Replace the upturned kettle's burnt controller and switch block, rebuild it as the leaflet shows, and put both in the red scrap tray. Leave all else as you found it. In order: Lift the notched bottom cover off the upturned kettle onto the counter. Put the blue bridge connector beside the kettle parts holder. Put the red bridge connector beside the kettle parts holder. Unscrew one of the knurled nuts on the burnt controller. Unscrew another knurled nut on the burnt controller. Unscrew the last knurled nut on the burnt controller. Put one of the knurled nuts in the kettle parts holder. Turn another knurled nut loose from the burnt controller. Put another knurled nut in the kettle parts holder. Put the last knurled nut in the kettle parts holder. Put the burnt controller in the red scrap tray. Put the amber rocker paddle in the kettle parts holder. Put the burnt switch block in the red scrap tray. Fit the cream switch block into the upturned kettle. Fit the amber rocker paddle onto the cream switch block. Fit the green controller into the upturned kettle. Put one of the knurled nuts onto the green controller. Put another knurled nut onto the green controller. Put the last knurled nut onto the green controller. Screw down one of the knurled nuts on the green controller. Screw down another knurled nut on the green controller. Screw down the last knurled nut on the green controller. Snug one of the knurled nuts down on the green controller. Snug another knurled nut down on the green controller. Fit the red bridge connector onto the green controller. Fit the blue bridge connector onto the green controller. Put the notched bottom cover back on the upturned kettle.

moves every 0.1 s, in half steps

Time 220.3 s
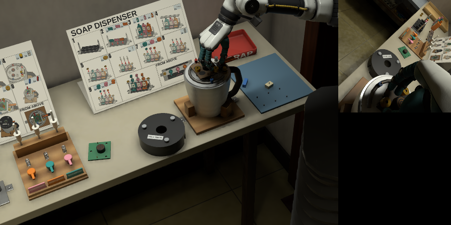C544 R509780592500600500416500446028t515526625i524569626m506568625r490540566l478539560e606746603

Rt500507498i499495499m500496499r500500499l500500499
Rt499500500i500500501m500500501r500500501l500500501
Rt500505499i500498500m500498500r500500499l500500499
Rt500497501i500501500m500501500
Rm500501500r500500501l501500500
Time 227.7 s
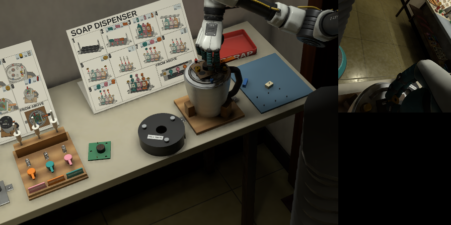C544 R509780592500600501475501403005t512537624i523552624m506562626r490543556l478542550e584754595

Rt500506498
Rt500505498
Rt500504499i499498499m500493497
Rm500492497
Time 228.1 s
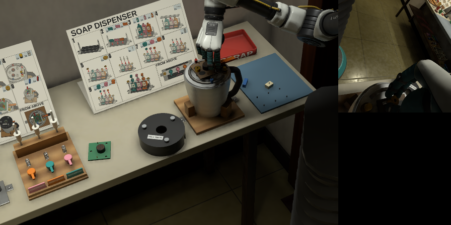C544 R509780592500600501475501403008t513535624i523553625m506561625r490543556l478542550e584754595

Rt500508498i499496498m500490496
Rt501512496i499496498m499490495
hold
Rt502513496i500498500m499490496
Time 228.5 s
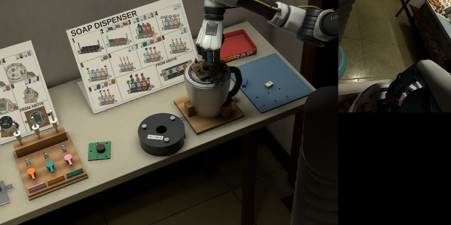C544 R509780592500600501475501403006t513535624i523551623m506560625r490543556l478542550e584754595

Rt501514495i500498499m500489495
Rt501516495i499496499m500488495
Rt501515495i499497499
R507490507t501514495
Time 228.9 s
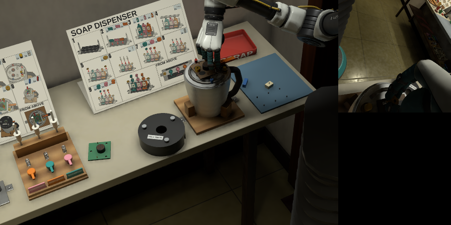C544 R509780592500600501475501403005t514535624i523550624m507560625r490543556l478542550e584754595

R516480521501502499500t501511497i500499500m499490496
R527476541503506497500t500510497m499492497
R536480558504510496500t500509498i500500499
R546494576503516494500t500508498m499493497
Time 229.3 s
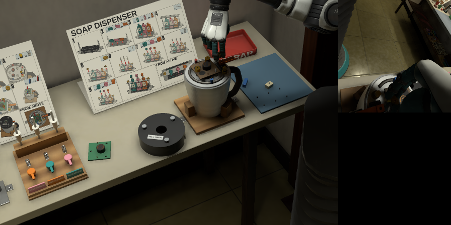C544 R515777602502600503471503404006t514535624i523551624m506561625r490543556l478542550e590747601

R554508587501522496500t500507498i500501500
R556530592500530494500m500492497
R556554592499538496500
R553574586499542496500i500499500m500492496
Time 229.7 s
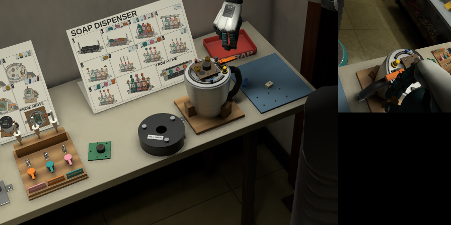C544 R526785621506600501450504414007t515535624i523552624m506560625r490543556l478542550e603736609

R551582579499544499500
R550588572500544500500t500508498
R547590566503544503500t500509497m500492496
R544588558504542504500t500510496i499498499m500491496
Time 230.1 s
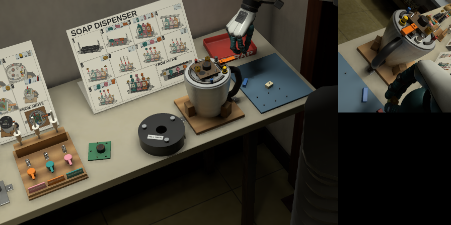C544 R536804636506600499426503433006t515534624i523552624m506560625r490543556l478542550e610733610

R540584551503540506500t500510497
R536578541503536506500t500511496
R530570532504530504500t500517495i499496499m499489495
R523562523504522504500t501519493i499495498m499488494
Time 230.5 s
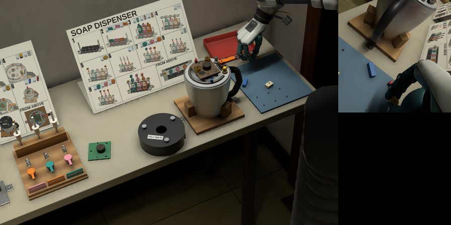C544 R543820645502600499412502453005t515535624i523551624m506560625r490543556l478542550e612738607

R516554515503516503500t501519493m499487494
R509544508503510503500t500517494m499489495
R503536503t499510497i500499500m500492497
R501522499t499509497i499500500
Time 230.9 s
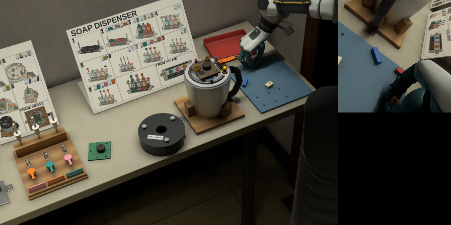C544 R544830647500600500409500458005t515535624i523551624m506560625r490543556l478542550e609745604

R499508496t499508498i500501500
Rt500504499i500499500m499496499
R500496497t500501500i500499500m499500500
R500496497t500498500i500502500m499502500
